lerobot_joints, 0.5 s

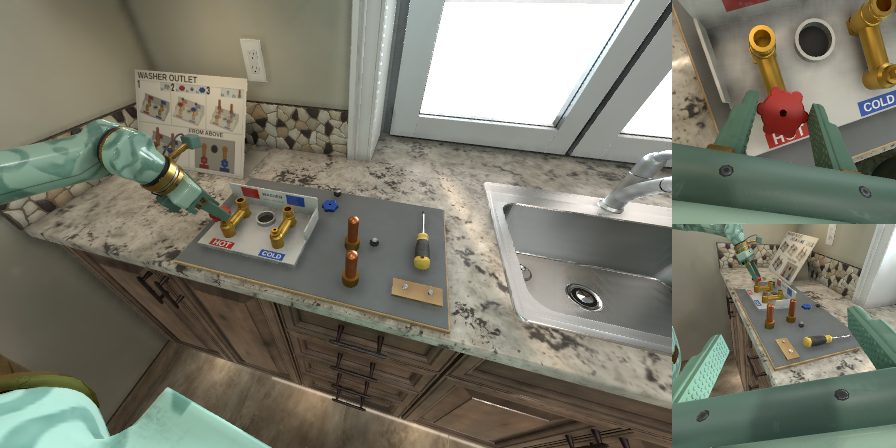R joints 3 40 40 125 -83 101 -91, 340 -293 266, 30 95 -7, 91 -27 31, 110. L joints 92 94 -91 114 -109 66 -21, 441 442 101, 44 -19 -88, -39 -92 0, 46. Torso joints 345. Base. Camera 140 31 471, 67 27 -69, 38 -93 0
{"right_j1.pos": 3.1, "right_j2.pos": 39.8, "right_j3.pos": 39.8, "right_j4.pos": 124.5, "right_j5.pos": -82.9, "right_j6.pos": 100.6, "right_j7.pos": -90.6, "right_grip.pos": 100, "left_j1.pos": 92.2, "left_j2.pos": 93.6, "left_j3.pos": -91.0, "left_j4.pos": 114.2, "left_j5.pos": -108.7, "left_j6.pos": 66.2, "left_j7.pos": -21.0, "left_grip.pos": 42, "t1.pos": 344.8, "forward.pos": 0.0, "left.pos": 0.0, "turn_left.pos": 0.0}

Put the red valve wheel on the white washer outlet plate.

{"right_j1.pos": 3.1, "right_j2.pos": 39.8, "right_j3.pos": 39.8, "right_j4.pos": 124.6, "right_j5.pos": -82.9, "right_j6.pos": 100.6, "right_j7.pos": -90.6, "right_grip.pos": 100, "left_j1.pos": 91.8, "left_j2.pos": 93.2, "left_j3.pos": -91.2, "left_j4.pos": 114.3, "left_j5.pos": -108.8, "left_j6.pos": 65.6, "left_j7.pos": -20.8, "left_grip.pos": 33, "t1.pos": 344.9, "forward.pos": 0.0, "left.pos": 0.1, "turn_left.pos": 0.0}
